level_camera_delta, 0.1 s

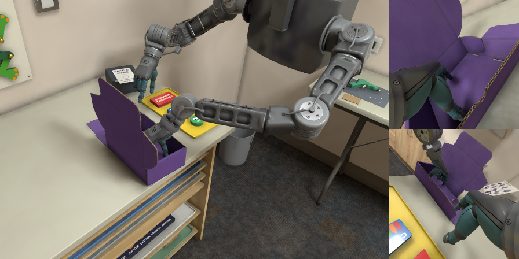R -130 662 1045, -5 99 -10, -38 -11 -92, 48, tips 15 5 125, 15 92 127, 6 44 74, -10 40 66. L -92 743 793, -1 100 0, 94 1 35, 64, tips 13 8 123, 13 -99 125, 6 -44 74, -10 -40 66. Base. Camera 1577, 5 61 79, 100 -8 0

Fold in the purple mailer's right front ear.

R500500501500500500452t502535495i502467499m500500498r500500497 L500510504501500499486t503495501i502500501m500500501r500500500 B500500500
